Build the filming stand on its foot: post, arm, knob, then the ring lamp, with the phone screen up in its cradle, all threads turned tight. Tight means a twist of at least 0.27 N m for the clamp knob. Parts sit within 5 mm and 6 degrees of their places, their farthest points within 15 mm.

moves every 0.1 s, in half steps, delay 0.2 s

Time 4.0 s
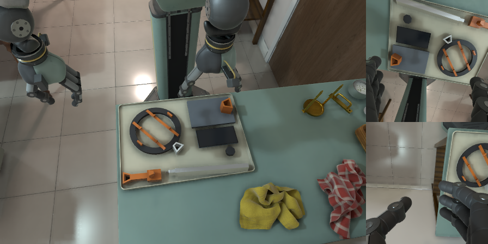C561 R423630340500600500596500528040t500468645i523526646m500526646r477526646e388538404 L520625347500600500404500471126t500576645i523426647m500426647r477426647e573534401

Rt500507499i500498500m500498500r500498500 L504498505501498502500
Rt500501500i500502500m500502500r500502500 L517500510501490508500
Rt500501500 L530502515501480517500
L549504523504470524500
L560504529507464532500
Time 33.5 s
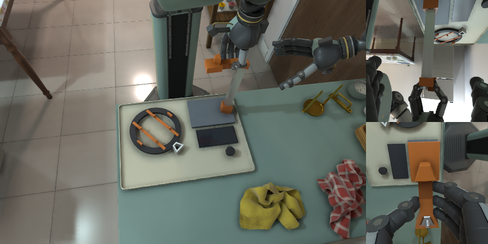C561 R539627374499600505480495598013t500483644i523515647m500514646r477514646e467530371 L577632374415553506493500400126t500576645i523426647m500426647r477426647e650579449

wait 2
R496506502
hold
Li500495498r500495498
Li500487494r500487494
Li500477487r500477487
hold
Li500484489r500484489
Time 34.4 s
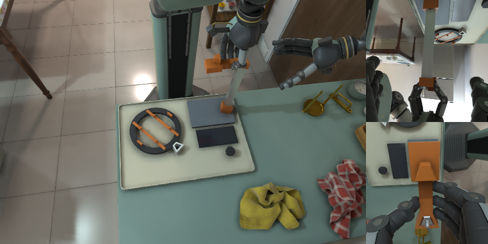C561 R539628374499600505480495598013t500483644i523515647m500514646r477514646e467531371 L577632374415553507493500400126t500576645i523422645m500426647r477422645e650579448

Li500490492r500490492
hold
hold
Rt500523489i500486494m500487494r500484493 L488512503501496497500t500498500m500502500
Rt500508497i500495498m500495498r500494498 L479530507499492494500t500495500m500505500
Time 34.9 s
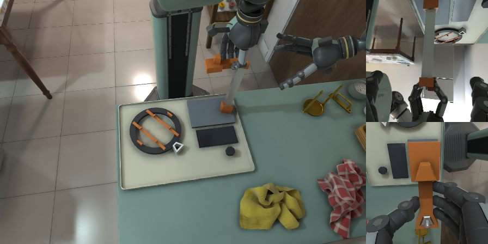C561 R539628374499600505480495598013t500483644i523515647m500514646r477514646e467531371 L577632374415553507493500400126t500576645i523398630m500426647r477398630e650579448

R496504502t500499500i500501500m500501500r500500501 L467548510500488489500t500492500m500508500
Rr500501500 L459562511501484487500t500490500m500510500
R496502502500500500500i500501500m500501500 L451574512501480487500t500489500m500511500
Rt500499500i500501500m500501500r500501500 L446578512501480487500t500491500m500511500
Rt500497500i500503500m500503500r500503500 L446572510499482487500t500493500m500511500
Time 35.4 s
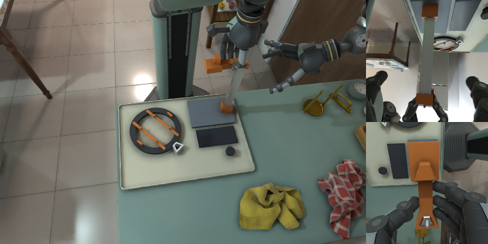C561 R539628374499600505480495598017t500481644i523516647m500515647r477515647e467531371 L571642376419559500501501400116t500568645i523398630m500434647r477398630e651583451

R496498502t500493500i500508500m500509500r500508500 L449562507498486490500t500494500m500511500e496516480
Rt500488500i500510500m500511500r500512500 L458548503499490494500t500494500m500511500
R496492502t500489500i500511500m500512500r500511500 L470532500t500493499m500511500
R496476502t500493500 L483516501t500493499m500511500
R500458500t500497500m500504500 Lt500492499m500512500
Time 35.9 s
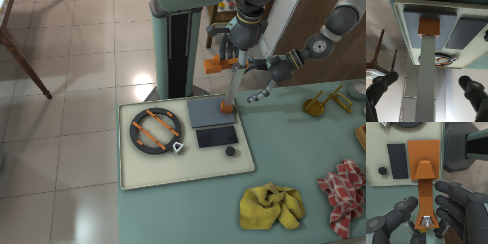C561 R539628374499600505480495598029t500475645i523522647m500522647r477522647e467531371 L558661377426566489515500401089t500557646i523398630m500450647r477398630e650588448

R505446487499496498500 Lt500492500m500512500
R510448467499490498500 Lt500491500m500510500
R518478440499480498500e525488518 Lt500491500m500505500
R526514419497470499500 Lt500491500m500503500
R527542415497464499500 Lt500491500
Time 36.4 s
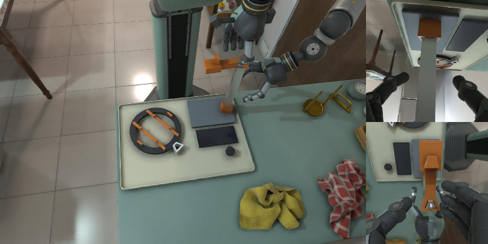C561 R540617370500600505477495597043t500469645i523530647m500529647r477529647e466527375 L556663377426566488516500401063t500547645i523398630m500467647r477398630e650589446

R525558420497462499500 Lt500490500
R519566427498458496500 Lt500497500i500499499m500507499r500499499
R515570433498456496500 Lt500487497i500502501m500523493r500502501
R512574441497454497500 Lt500498500i500499499m500500499r500499499
R510578448497450497500 Lt500497500m500498501
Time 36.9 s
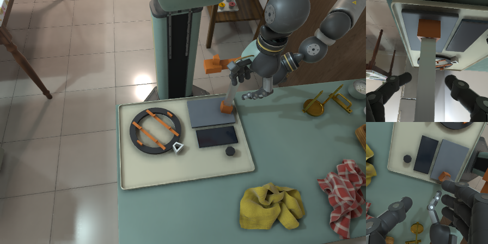C561 R547628348499600503445497584043t500469645i523530647m500529647r477529647e478532373 L556663377426566488516500401048t500536645i523398630m500470647r477398630e650589446

R506580454497446497500e530556474 Lm500488503
R503580462497444497500e520566465 Li500496496r500496496
R497582468498444496500e512572462
R492584477499442498500e508576464 Lm500498500
R489584485497442499500e503576466 Li500496496r500496496
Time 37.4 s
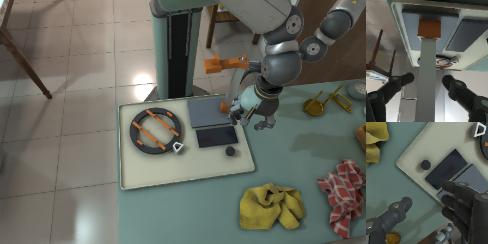C561 R550650333500600501413499549043t500469645i523530647m500529647r477529647e486546366 L556663377426566488516500401042t500532645i523400631m500472646r477400631e650589446

R489584494497442499500e500574470 Li500496496r500496496
R487586501497448499500e497574473
R487580505497460499500e501562482
R489564505499474498500e501554487
R493546503499486498500e502546490
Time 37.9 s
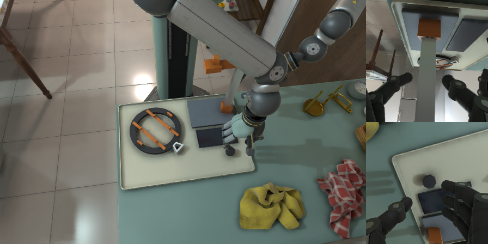C561 R548674329500600500400500498043t500469645i523530647m500529647r477529647e487566358 L556663377426566488516500401044t500532645i523400632m500470646r477400632e650589446

R496524502e502530495
R497506503
hold
hold
hold
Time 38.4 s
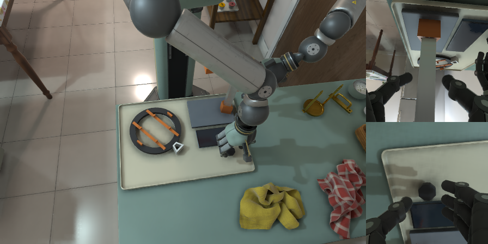C561 R547685330500600500401500485043t500469645i523530647m500529647r477529647e486575355 L556663377426566488516500401044t500532645i523400632m500470646r477400632e650589446

hold
L496498500
hold
hold
hold
R496516502 L480514500501500497500
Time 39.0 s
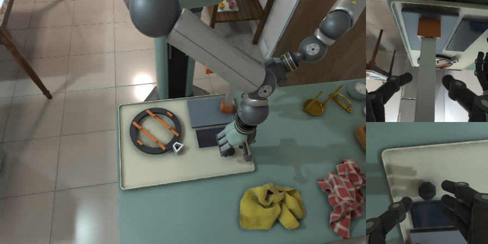C561 R547685330500600500401500485043t500469645i523530647m500529647r477529647e486574355 L556663377426566488516500401044t500532645i523400632m500470646r477400632e650589446

R496534502 L464530496
R496540502 L457536492501500497500
R497534499 L463532494
R498518501 L476518499
R497504503
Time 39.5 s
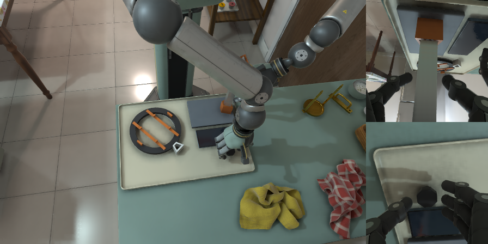C561 R547692330500600500401500485043t500469645i523530647m500529647r477529647e487578355 L549670375427568489516501401044t500532645i523400632m500470646r477400632e648592440

hold
hold
Rt500501500i500497500m500498500r500498500 Lt500498500i500497497m500501500r500497497
Rt500505500i500494500m500495500r500495500 Lt500495500m500505500
Rt500508500
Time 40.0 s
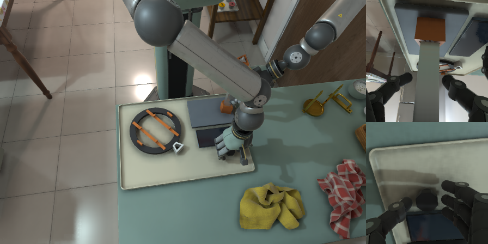C561 R547693330500600500401500485043t500469645i523530647m500529647r477529647e487580355 L548671376427568489516501401044t500532645i523400632m500470646r477400632e647593437

Rt500505500i500494500m500495500r500494500 Lt500495500i500497497m500505500r500497497
Rt500505500i500494500m500495500r500494500 Lt500495500m500505500
Rt500505500m500495500 Lt500495500m500505500
Rt500504499i500498499m500498499r500499499 Lt500495500m500505500
Rt500508497i500497498m500496498r500498498 Lt500495500m500505500
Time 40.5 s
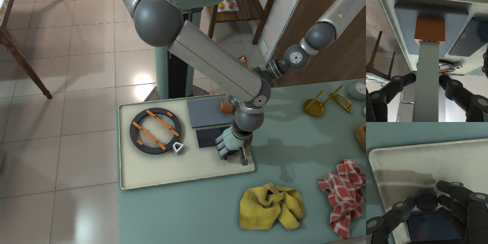C561 R547693330500600500401500485031t500475645i523522647m500524647r477522647e487580355 L548671376427568489516501401032t500526645i523401632m500477646r477401632e647593437

Rt500512496i500496498m500493498r500496498 Lt500495500m500505500
Rm500492498 Lt500495500m500505500
Ri500496499m500490497r500496499 Lt500495500m500505500
Rm500487497r500497500 Lt500499499m500502499
Ri500497500 Lt500496498i500498498m500507497r500498498
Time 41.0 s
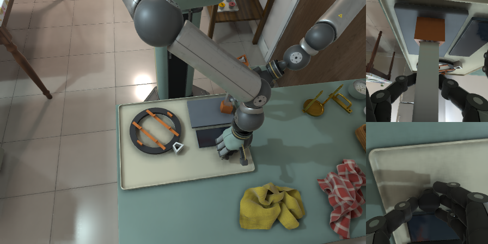C561 R547693330500600500401500485029t500479644i523517645m500526647r477518645e487580355 L548671375427568489516501401020t500520645i523401632m500482647r477401633e647593437

Lt500493497i500501501m500513495r500501501
Rr500499500 Lt500491497i500505504m500514495r500505504
Lt500491497i500506505m500514495r500506504
Rt500509498i500499500m500486496r500499500 Lt500491497i500506505m500514495r500506504
Lt500490497i500505504r500506504
Lm500515494r500507504
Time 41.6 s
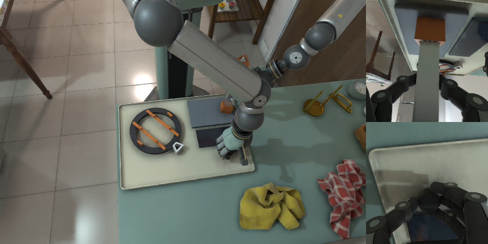C561 R547693330500600500401500485029t500480644i523514645m500526647r477515645e487580355 L548671376427568489516501401017t500519644i523405636m500484646r477406636e647593437

Li500503502r500507504
R498496501t500507498m500488497 Lm500516494r500506504
R498482501t500505499i500501501m500489498r500501501 Lr500506503
R499464503t500504499i500502501m500490498r500502501 Lt500490496
R498442505500496500500t500503499i500503501 Lm500517493r500502501
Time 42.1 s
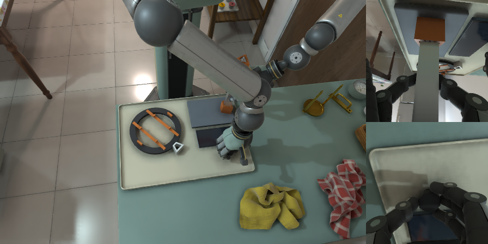C561 R547693330500600500401500485029t500480644i523513645m500526647r477514645e487580355 L548671375427568489516501401017t500518644i523412641m500484646r477415642e647593437

R496424510500492500500t500502499m500491498r500502500 Lt500489496r500503501
R498408520500486500500i500503500m500492498r500502500 Lm500518493r500503501
R499396529500478500500t500502499m500493498r500502500
R500394535501472502500t500504499i500501500m500491497r500501500 Lm500518492
R501398539501468502500t500508498i500498500m500489497r500498500
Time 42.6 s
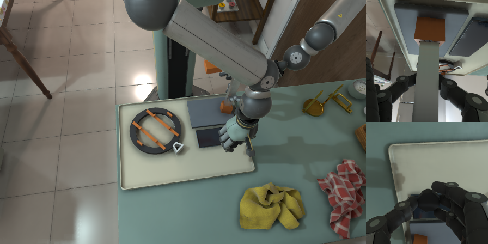C561 R547676332501600500402500479030t500478645i523516646m500525648r477517646e484568356 L548671375427568489516501401016t500518644i523413642m500484646r477421645e647593437

R500402541500464500500t500512497i500496499m500488497r500496499
R499402544500462500500t500513496i500495499
R498406546503460501500t500511497i500497499
R499408548503456501500t500507498i500499500m500489497r500499500
R497414549500454500500t500504499i500502501m500490498r500502501
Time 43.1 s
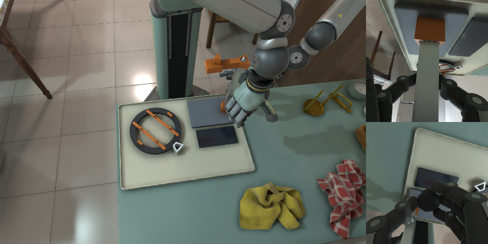C561 R548649342500600499413500450028t500479645i523514645m500525647r477515645e479548362 L548671376427568489516501401016t500518644i523413642m500484646r477422645e647593437

R496414552500452500500t500502499i500503501m500491498r500503501
R495420554500450500500i500503501r500503501
R494424557502446499500t500502500i500503501m500492498r500503501
R492430558503442501500t500502499m500493498
R492438558501440502500i500502500
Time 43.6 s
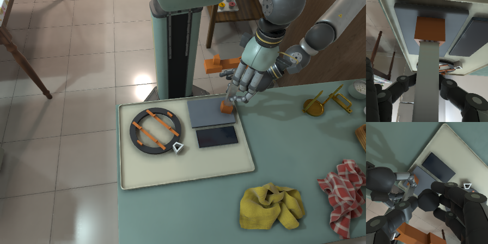C561 R548625356501600499443500418030t500478645i523515646m500525648r477516646e475531373 L548671375427568489516501401016t500518644i523413642m500484646r477422645e647593437

R492454558500440500500t500502499
R490470554500442500500t500503499
R489492541502454499500t500507498i500499499m500492498r500499499
R491508525502470499500t500510497i500497499m500490498r500497499
R496510510500486500500t500512497i500496499m500490497r500496499
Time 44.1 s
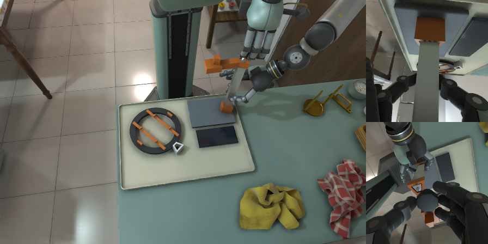C561 R547611371500600499496499400030t500476645i523518646m500524647r477518646e471520383 L548671376427568489516501401016t500518644i523413642m500485646r477422645e647593437

Rt500511497m500489497r500497499
R497500503t500509497m500490497 L498498501
Rt500505498i500501500m500490497r500501500
R496500502t500503499i500502501m500491498r500503501
R498514505502500499500t500501500i500503501m500492498
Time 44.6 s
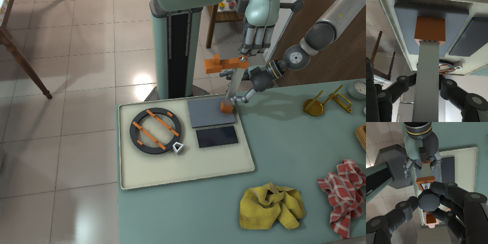C561 R546612375500600500510500400029t500479645i523514645m500525648r477514645e470520384 L548671376427568489516501401016t500518644i523413642m500484646r477422645e647593437

R497526508r500503501
R496526506t500503499r500501500
R497518503
R499514503
R499512503500502500500t500504499m500491498
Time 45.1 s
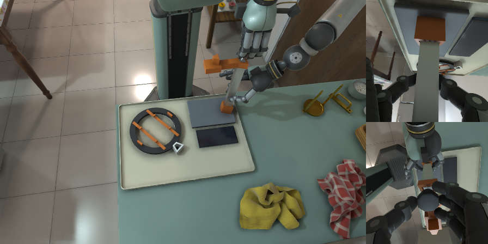C561 R546617375500600501510501400030t500477645i523516646m500525647r477517646e471522381 L548671375427568489516501401016t500518644i523413642m500484646r477422645e647593437

R496512502500516500500t500507498i500499500m500491498r500499500
R496510502501534502500t500511497i500497499m500489498r500497499
R498508501503566501500t500513496i500496499r500496499
R500508500503594501500
R497508499501608502500t500511497m500489498
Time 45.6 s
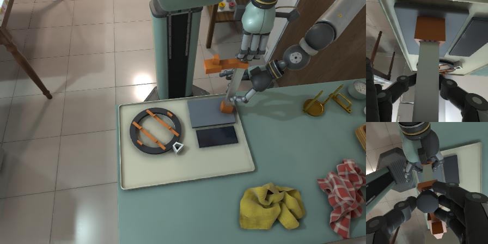C561 R546619376501600500497500400029t500477645i523516646m500524646r477517646e471523380 L548671376427568489516501401016t500518644i523413642m500485646r477422645e647593437

R497508499501610502500t500508498i500500499m500489498r500501500
R497508499500610500500t500505499i500501500m500490498
R497508499500610500500t500504499i500502500r500502500
R496508500501612502500t500503499i500502501e505516487
R496508500501612502500i500502501m500491498r500502501e504508494
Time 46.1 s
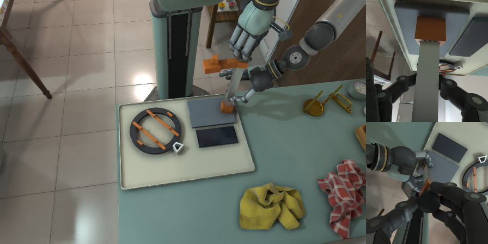C561 R547619375501600501417501445029t500479644i523513645m500526647r477514645e472530373 L547671376427568489516501401016t500518644i523413642m500484646r477422645e647593437

R496506500501612502500t500507498i500500501m500488497r500500501e501508493
R496506500500610500500t500511497i500498499m500487497r500498500e500504496
R495506498500610500500t500513496i500497499m500487497r500496499
R494506501500612500500t500512497r500497499e498504496
R494506501502612499500t500510497i500499500m500489498r500499499e499502498
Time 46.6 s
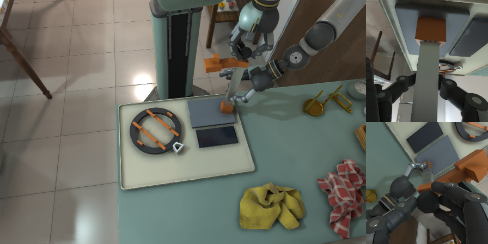C561 R547619374501600501410501543029t500478644i523515646m500524646r477516646e472531372 L548671376427568489516501401016t500518644i523413642m500484646r477422645e647593437

R494506502501610502500t500508498r500501500e499498503
R494506502501610502500t500506498i500502500m500489498e503504497
R494506502500610500500t500505499m500490498r500502501e500504496
R492508501500612500500i500502501r500502501e498504496
R492506501501612502500m500489498e500502500
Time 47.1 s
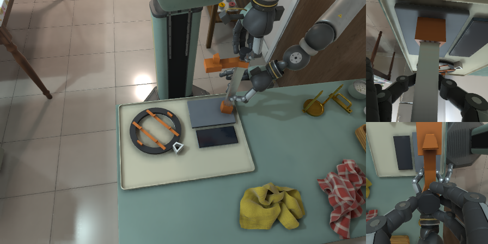C561 R546619374501600500491500600029t500479644i523513645m500525647r477514645e471531371 L548671376427568489516501401016t500518644i523413642m500484646r477422645e647593437

R493506503501610502500t500507498m500488498e504502498
R495508504500610500500i500499500m500490498e504506494
R495508504500610500500t500507498i500500499e504504498
R493506505501610502500t500506499e505508496
R496500506501610502500t500505499i500501500m500490498e504500500
